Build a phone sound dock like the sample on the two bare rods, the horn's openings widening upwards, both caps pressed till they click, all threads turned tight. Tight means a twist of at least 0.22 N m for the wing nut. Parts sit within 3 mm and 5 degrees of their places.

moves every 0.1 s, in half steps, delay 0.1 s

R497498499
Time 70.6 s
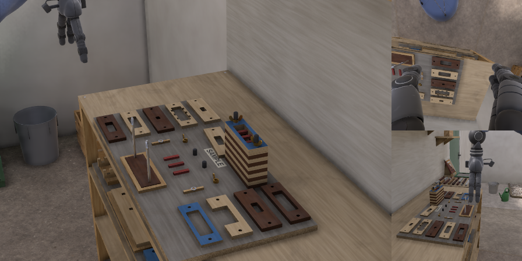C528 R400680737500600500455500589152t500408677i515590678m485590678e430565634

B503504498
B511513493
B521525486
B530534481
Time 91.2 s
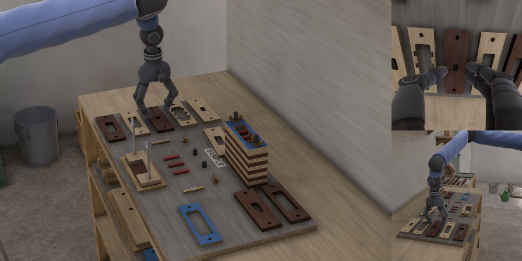C528 R461741744500600500406500465041t500467677i515531678m485532678e464611643

R496512502
R496506502
hold
hold
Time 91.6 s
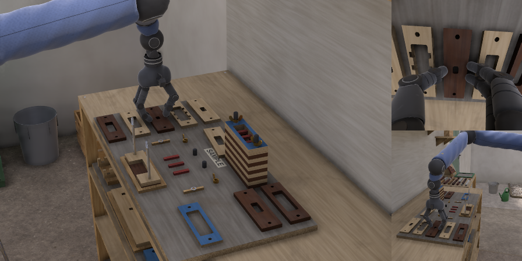C528 R461743744501600500406501465041t500468676i515531678m485532678e464612644

Rt500504500i500495500m500495500
hold
Rt500505500i500495500m500495500
Rt500505500i500494500m500495500
Rt500499500m500494500
Ri500494500
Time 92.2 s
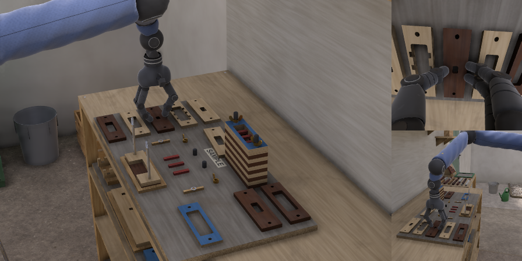C528 R461743744500600500406500465035t500470677i515528679m485528679e464612644

Ri500493499m500494499
Rt500501500i500494500m500498500
Rt500506499i500496499m500496499
Rt500516495i500489496m500489496
Rt500526490i500481493m500481493
Rt500529489i500478492m500478492
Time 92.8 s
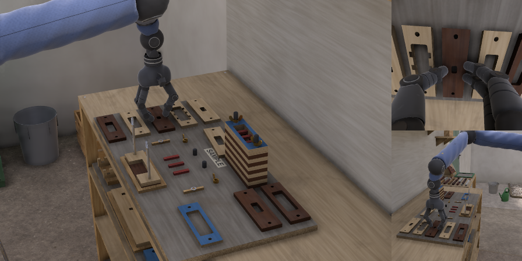C528 R461743744500600500406500465033t500469677i515524678m485525678e464612644

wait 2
R498476494
R498452484
R499438451
R498440416e522458422
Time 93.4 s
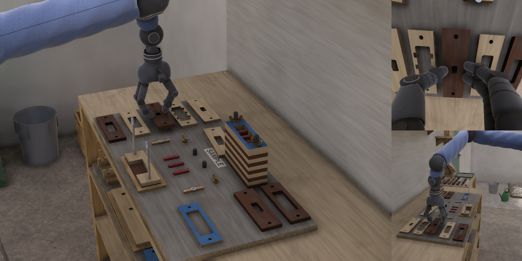C528 R461735739501600500406501465033t500469677i515525679m485525678e466607638

R499444397e524454404
R500446394
R500450394
R499450397
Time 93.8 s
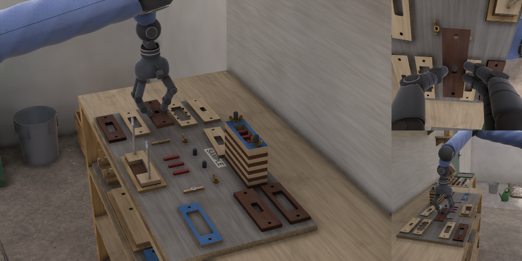C528 R461725718501600501406501465033t500469677i515525679m485525678e471597616

R499448397e508464397
R499448397e503464397
R498448395e500468394
R498448395e495468392
